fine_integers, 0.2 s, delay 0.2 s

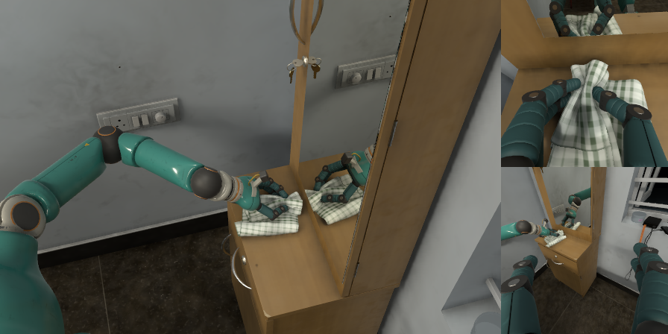R 425 -228 978, 78 53 -34, 56 -83 0, 126, tips 0 -75 146, 12 74 147, -12 74 147. L 730 246 692, 78 0 -63, -6 -100 -7, 17, tips 0 18 145, 12 -13 146, -12 -21 146. Camera 427 -601 2019, 15 58 -80, 97 -26 0
42463,-22763,97761,-22234,-6818,-15646,12610,0,-7487,14559,1152,7361,14675,-1151,7361,14675,73024,24621,69217,-27967,1319,-13412,1747,0,1761,14549,1152,-1282,14644,-1152,-2110,14569

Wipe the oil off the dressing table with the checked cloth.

42516,-22787,97733,-22237,-6815,-15639,12610,0,-7487,14559,1152,7360,14675,-1151,7360,14675,72665,18120,68936,-27999,1340,-13384,1740,0,1753,14549,1152,-1262,14644,-1151,-2066,14654
